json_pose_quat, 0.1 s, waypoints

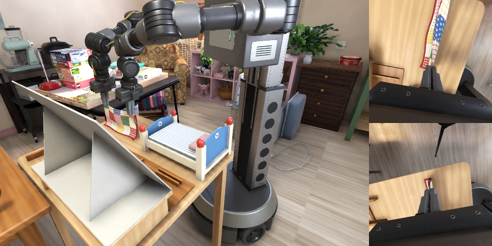R 660 -201 123, 7 -12 -99, -86 -51 0, 2. L 558 -31 123, 8 -15 -99, -86 -51 1, 2. Base. Camera 610 848 491, -29 -84 -46, -94 34 -3
{"right": {"position": [0.660, -0.201, 0.123], "rotation": [0.036, 0.868, -0.491, 0.061], "gripper": 0.002}, "left": {"position": [0.558, -0.031, 0.123], "rotation": [0.045, 0.867, -0.492, 0.074], "gripper": 0.002}, "base": [0.000, 0.000, 0.000]}

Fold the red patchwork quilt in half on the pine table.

{"right": {"position": [0.611, -0.229, 0.073], "rotation": [0.032, 0.864, -0.499, 0.057], "gripper": 0.005}, "left": {"position": [0.508, -0.059, 0.074], "rotation": [0.043, 0.865, -0.495, 0.075], "gripper": 0.005}, "base": [0.000, 0.000, -0.001]}
